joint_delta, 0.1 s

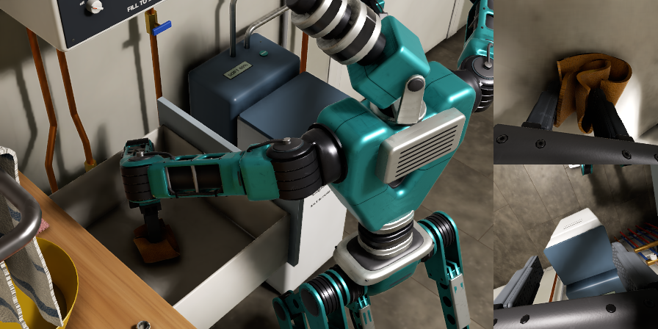R joints 103 52 -84 117 -75 101 -113, 380 -195 1018, 0 0 -100, 0 100 0, 94. L joints 66 43 -102 65 88 -81 98, 410 359 666, -39 12 -91, -88 25 41, 45. Torso joints 151. Camera -669 788 2041, 59 -38 -71, -54 -84 0

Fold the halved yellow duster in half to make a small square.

L502559512591464568537503
